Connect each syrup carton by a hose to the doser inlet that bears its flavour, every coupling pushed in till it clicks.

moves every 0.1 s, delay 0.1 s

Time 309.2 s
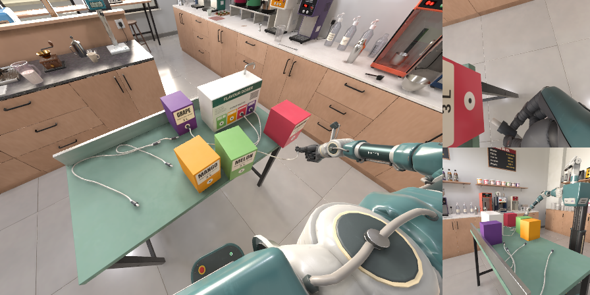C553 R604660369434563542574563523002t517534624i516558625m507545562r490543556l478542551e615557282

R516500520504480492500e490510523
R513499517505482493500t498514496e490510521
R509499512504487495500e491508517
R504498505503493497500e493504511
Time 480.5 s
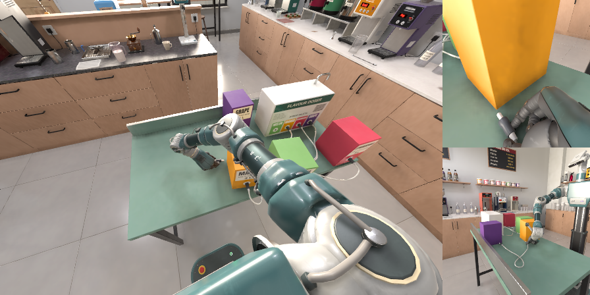C553 R494671360543581540563505422007t516530624i516562624m506543571r490540564l478539557e510584327

R521500500501504500500t500504499i500496499 B500500522
R522499500500504500500t500502500i500499500m500500497r500500497l501501498 B500500522
R522499500500504500500t499500500i499500500 B500500522
R521499500500505500500i500501500m500500499r500500499l500500499 B500500522
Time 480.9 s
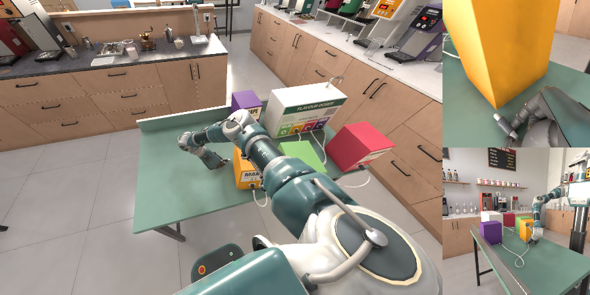C553 R502671360546581538558505419004t516533623i516561624m507544568r490541561l479540555e517583330

R519500499500505500500m500500502r500500501l500499501 B500500521
R517500498500504500500t500500501i500501501m500500503r500500502l500499502 B500500519
R515499498500503500500m500500503r500500502 B500500517
R512499498500502500500m500500503r500500502l500500502 B500500514
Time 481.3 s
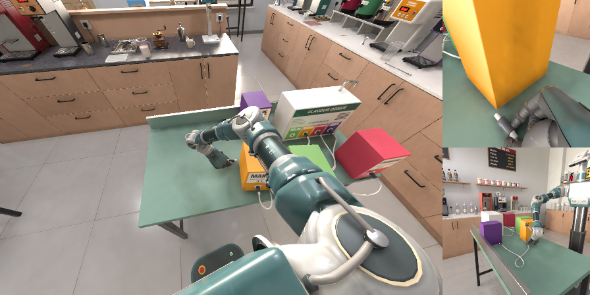C553 R510671360548581535553505415005t515532624i516562624m507544568r490541561l479540555e524581331

R509500498500502500500 B500500510
R505500498t500501499i500499500r500500502 B500500506
R502500498m500500501l501499501
hold
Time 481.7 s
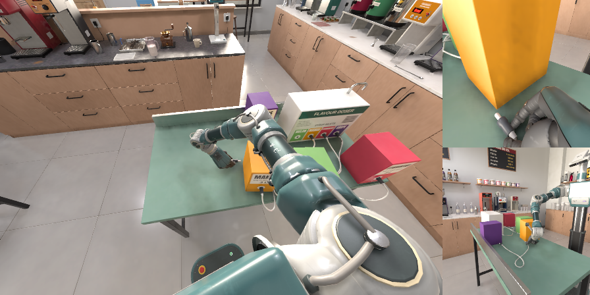C553 R515671360549581533551505414006t516532625i516562625m507544571r490541563l478540557e527581332

hold
R500500499m500500501l500500501
hold
hold
R501499499500506500500i499500500r500500501
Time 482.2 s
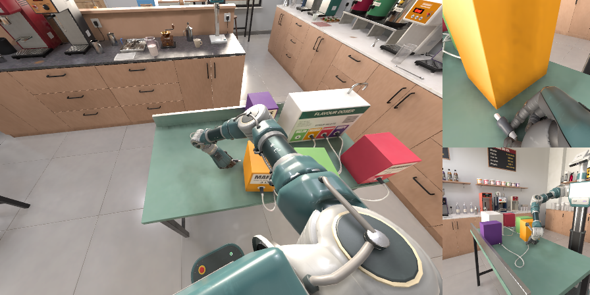C553 R515671360549581533551505414006t516532624i516561625m507543572r490541564l479539558e527581332

R502498500501512500500t499499500i499502500m499500501
R503497502501518500500t499497500i499504500m499500502r500500502l500500501
R503497502501521500500t500496500i500504500
R503498501501520501500t500496500i500504500m500500501r500499501
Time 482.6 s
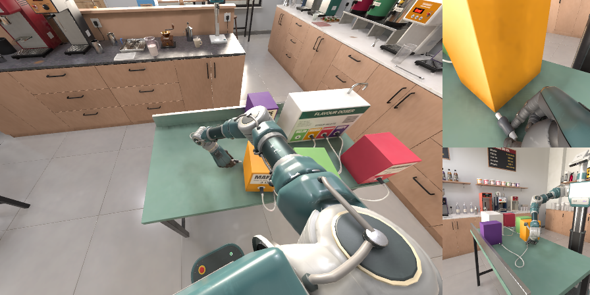C553 R516670360553581526537505407008t515531624i515563625m506543573r490541565l479539558e527582332

R503500500501516500500i500502500
R503502500501510500500t500499500
R500503499
R500502498
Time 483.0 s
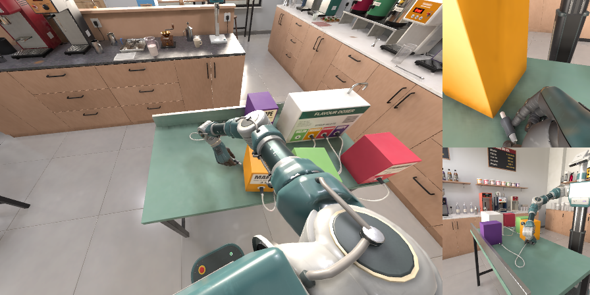C553 R517671360557581514515507401013t515527624i515566625m506544574r490540566l478539559e527585330

hold
R500502499i499501501
Rt500501500
hold
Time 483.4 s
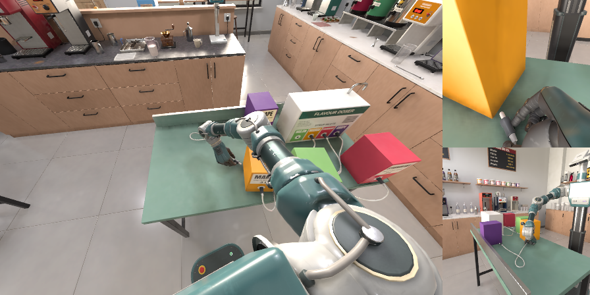C553 R517671361557581513514507401013t515527624i516565625m506544574r490540566l478539559e527586331

hold
Rt500502500i499499500
Ri500497499
Rt500508499i500492498m500500498r500501498l501500499
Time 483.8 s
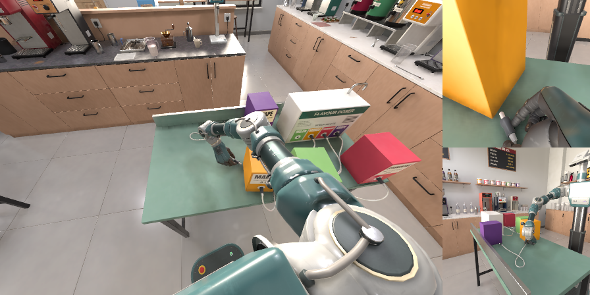C553 R517671361558581513514506401012t515528624i516565625m506543574r490540566l478539559e526586331

R500503499t501513497i502486496m500500497r500500497l501500497
Rt501514496i502486496m500500497
Rt501512496i502488496m500500497r500500497
Ri501490497m500500497r500500497l501500498
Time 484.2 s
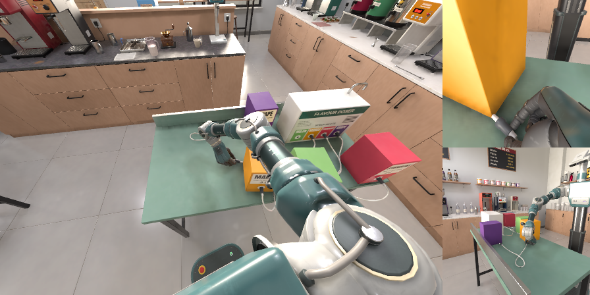C553 R517671361557581513514506401002t516534623i517559624m506543571r490540563l479539557e526586330

Rm500500497l501501498
Ri501489497m500500497r500500497l500501498
Rt501511497m500500497l500500498
Ri501488496m500500497r500500497l500500498
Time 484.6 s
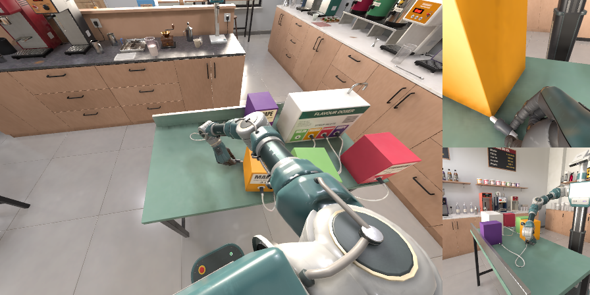C553 R517671361557581513514507401001t516535623i517558624m506544568r491540560l479540554e526586330

hold
Rt501512496i501488496m500500497r499501498l500501498
hold
R499500499t501508498i501493498m500500501r500500501l500500501
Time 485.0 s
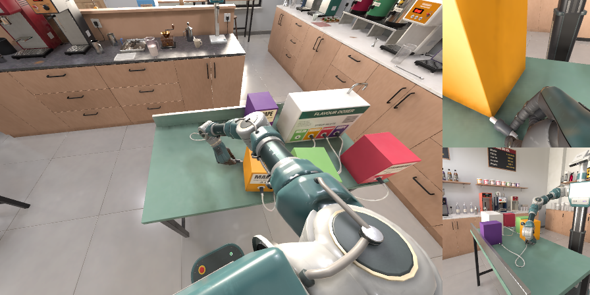C553 R517671361558581513514507401001t515534623i516558624m506544564r490540557l479540552e526586330

R500500499500502500500t501500500i500501500m500500505r500500506l501498503
R506500498499510501500t500495501i499507501m500500509r500499505l500499505
R511499498499517502500l500499504
R511499498499514501500t500496501i499507501m500500505r500500502
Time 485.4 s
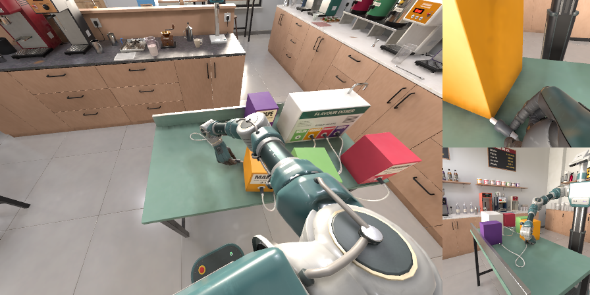C553 R519671360558581507505506400006t515531624i516560625m506543570r490540562l479539556e527586330

Rt500500501i499500501m500500503r500500504l500500504
R500502497500501500500t500501500i500497500
R499503497
Ri500495500
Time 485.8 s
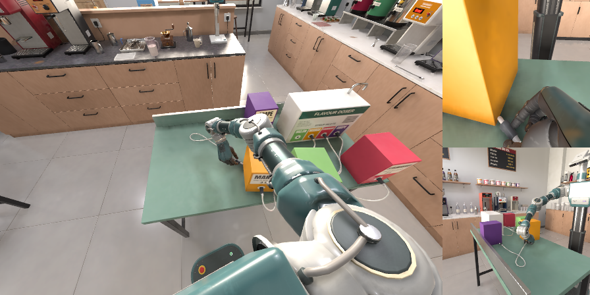C553 R520671360558582501495505400009t515529625i516562625m507543574r490540566l478539560e528587330

Rt500506499i500498500l501500500
Rt501512497i501492497m500500498r500501498l501500498
Rt502518495i502487495m500500497r500500497
Rt502518495i502485495l501500497
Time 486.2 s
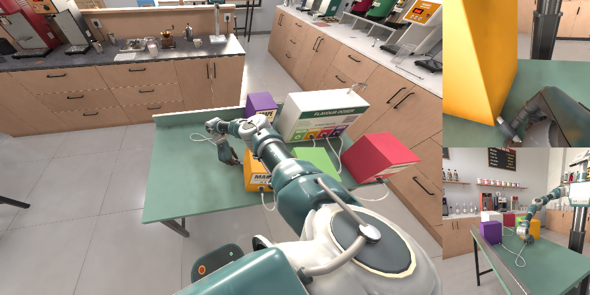C553 R520671360558582501495505400007t515530624i516560625m507543573r490540565l479539559e528588330

R500502498501500500500t501516495i502486495m500500497r500500497
R498499494501504500500m500500497r500500497l501500497
R495497489501509500500m500500497r500500497
R493496484500514500500t500511497i501489497m500500497r500500497l500500498
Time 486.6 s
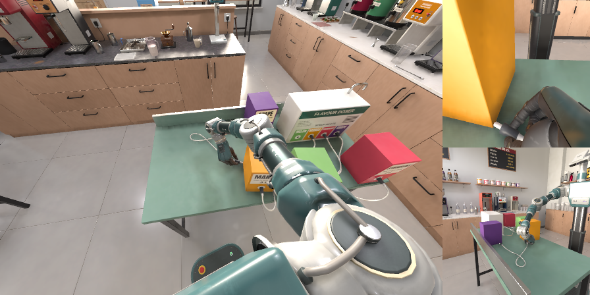C553 R520671359558582499491505401003t515533624i516559625m507544569r490540562l479539556e529587330

R491497480500517500500t501506498i501494498m500500497r500500497l500500498
R492498481501516500500t501505499i501495498m500500497l500500498
R494499485501514500500t501504499i501496498
R497499492500514500500t500502500i500499500m500500501r500500501l500500501
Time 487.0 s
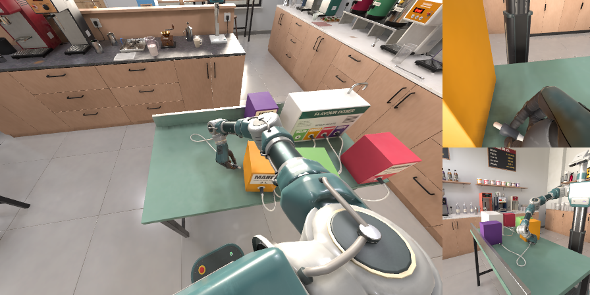C553 R517670351556582487469506405004t515533624i516559625m507544566r491540559l479539553e535586331

R499499497500516500500t499500500i500500501m500500502
R500499501500519500500t500499500i500501501
R501499501500521500500t500498500i499501500
R501499500500521500500i499502499
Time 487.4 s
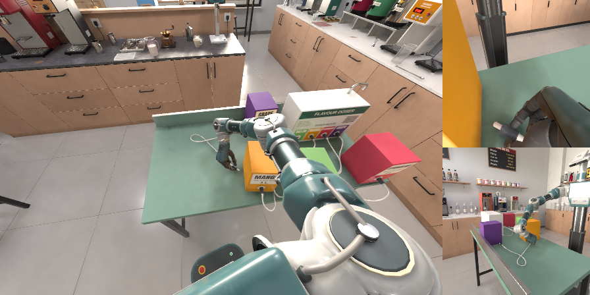C553 R516670350551582473447506415006t514531624i516561626m507544567r491539560l479539554e539587330

R501499499500518500500t500497499i499503499
R500499499500511500500t500498500i500504500m500500502r500500502l500500502
Rr500501504l500500503
Rt501499501i500503501m500500502
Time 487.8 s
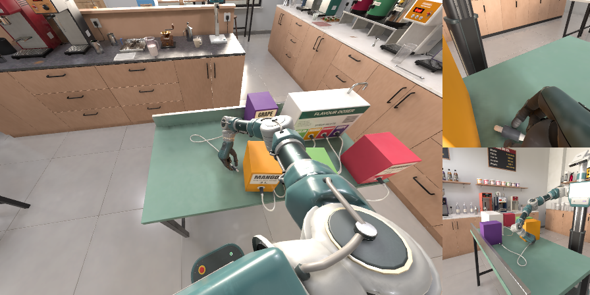C553 R516670350544582463430506429010t514529624i515564625m507544569r491539561l479539555e544588330

Rt501499500m499500502r499501503
R500499498500500500500t501500500i499500500m499500502l500500502
R500499499499502500500m500500502r500500502
R499500500499505499500i500499500m500500502
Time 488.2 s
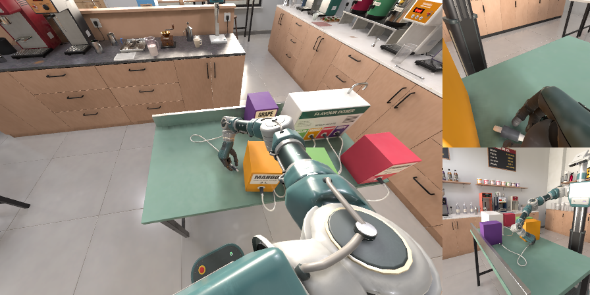C553 R516670350544582463430506429012t515528624i515566626m506543571r490540565l478539558e544588330

R499502500499504499500m500500502r500500501
R499503499m500500502l501500501
R500502498m500500502
R500501498
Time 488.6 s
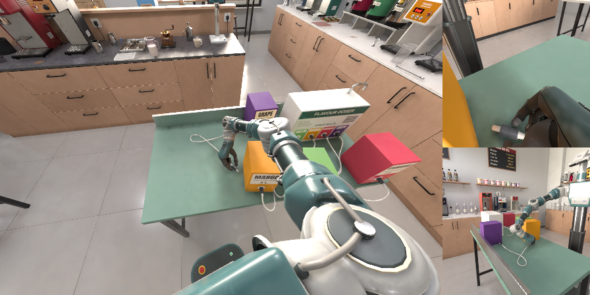C553 R516671351543581460427505432011t515528624i516565626m506543573r490540566l479539559e542589329

hold
hold
R500502498t500501500i500498500
Rt500506499i500493498m500500499r500500499l500500499
Rt501511498i501489497m500500497r500500497l500500497
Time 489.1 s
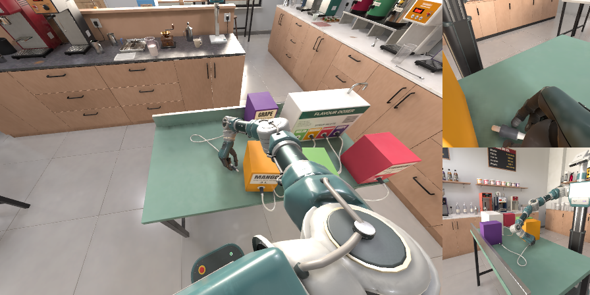C553 R515671351543581460427505432010t515528624i516565626m506543574r490540566l479539560e542590329

Rt501515496i502485495
Rm500500497r500500497
Rt500512496i501489496m500500497r500500497l501501498
Rt500512496i501489496m500500497l501501498
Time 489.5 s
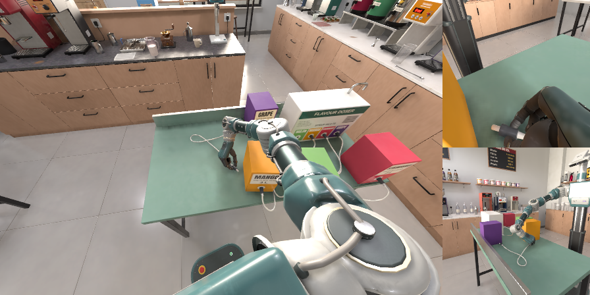C553 R515671351543581460427505432002t516534624i517559624m506543571r490540563l479539557e541590329

Ri501488496m500500497r500500497l501501498
Rm500500497r500500497l500500498
hold
Rt501516495i502485495m500500497r500501497l500500498
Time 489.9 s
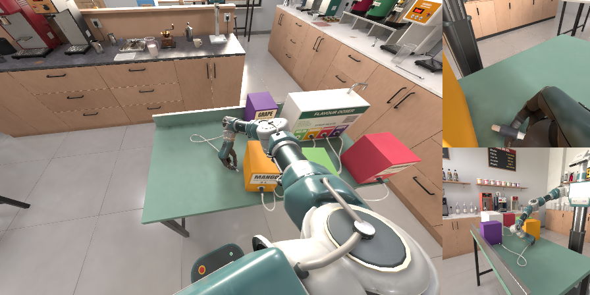C553 R516671351543581460427505432002t516534623i516558624m507544567r490540559l479540554e542590329

R499499498501497500500t502525490i504477490l500501498
R499496497502492500500t503527488i505475488m500501498
R497493496502485499500t503528488i505474487m500501498r500501499l500501499
R496490495503480499500t503521492i503480491l500501499
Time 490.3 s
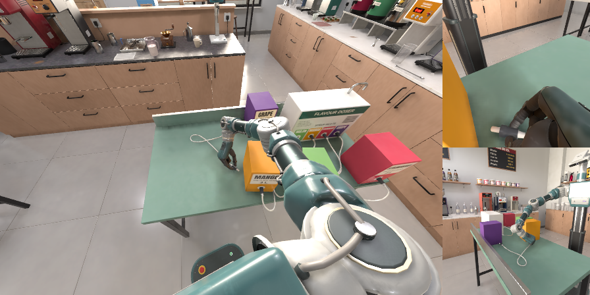C553 R515671351546581464432506427001t515535623i517558624m507544564r490541557l478541552e542589329

R495489495503477500500t502516495i502484494m500501498r499501499
R496489496504476500500t502511497i499489496r499501499
R497489500504476500500t505511497i494489496
R498487506504477500500t506512496i500489496r500501499
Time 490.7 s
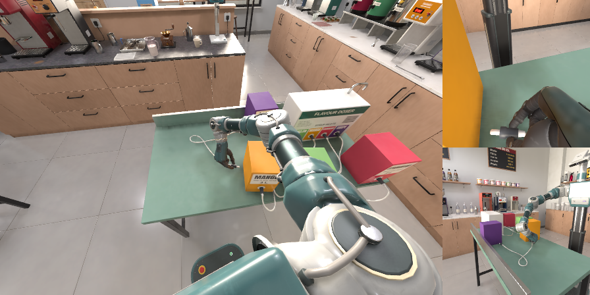C553 R514667350555582485460510409003t513534624i517558625m507545562r490542556l478542551e541584331

R501484517505480501500i501489496
R505483528506483501500
R514484534506486501500
R524487535505487501500t500512496
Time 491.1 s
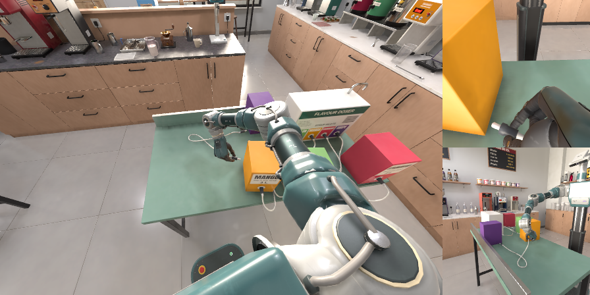C553 R516661360555583506486517402003t517534624i516559625m507545562r490543556l478542551e539578333

R536491532504488501500
R545495527504488501500e518489502
R550497521503487501500
R553498514503486501500
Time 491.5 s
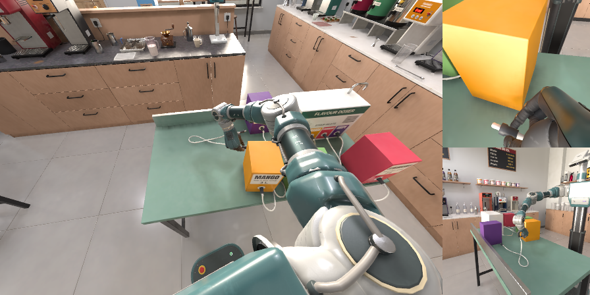C553 R531657374552583521503522403003t517534624i516559625m507545562r490543556l478542551e543573334

R555500508502485502500
R557501505502484503500
R558501503502483503500
R558501502503483502500
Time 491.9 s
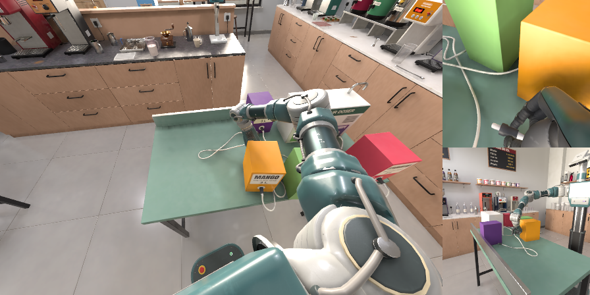C553 R554658379543584533524525406003t516534624i516559625m507545562r490543556l478542551e560568332

R558500500505482502500
R558499499506480503500
R559498497507479505500
R559497497507478505500
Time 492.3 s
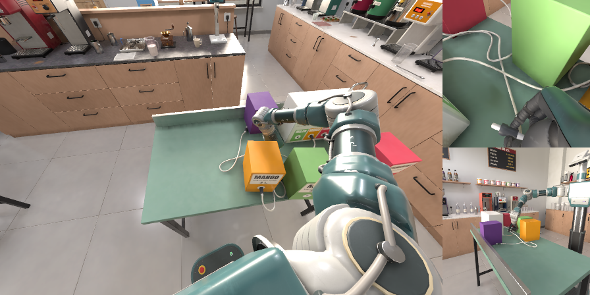C553 R578658380528583549547532418003t516534624i516559625m507545562r490543556l478542551e580563324

R559497496508478506500
R559498497507478506500
R560498497507478507500t500515495i503485494m500500501
R559498498506477507500t500518494i503482493
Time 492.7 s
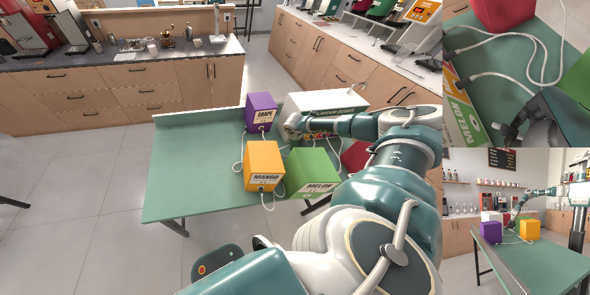C553 R601658380503579562566544440003t516534624i516558625m507545562r490543556l478542551e600560307

R554499498506477508500t501521492i504479491
R546500498505478508500t502524490i504477489
R528501496506479507500t502527488i505475488
R510501496507479507500t502529487i505474487
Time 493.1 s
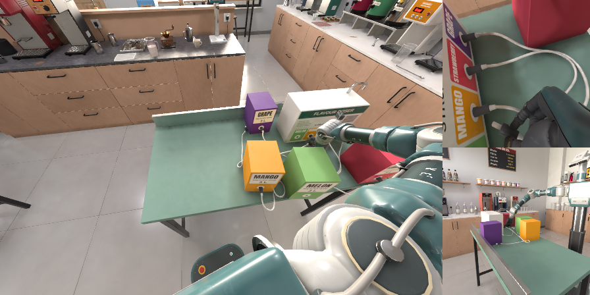C553 R621658380474572564576556467003t516534624i516558624m507545563r490543556l478542551e610559292

R494503494507480507500t503529487i505473487
R486505494506481507500
R482505494505482507500
R482504495504484507500
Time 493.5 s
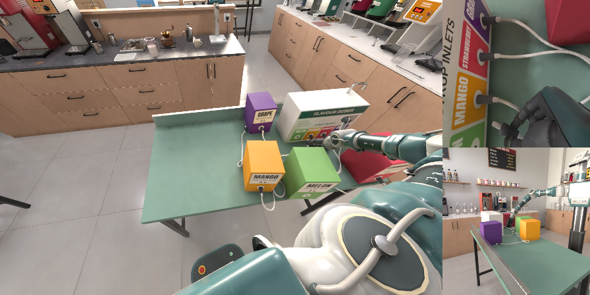C553 R618660378450563560575566494002t516534624i516558625m507545563r490543556l478542551e612559288

R485503496503487505500
R488501497502490504500
R491499497501493502500t501521493i503480492m500500499
Rt500513496i502487496
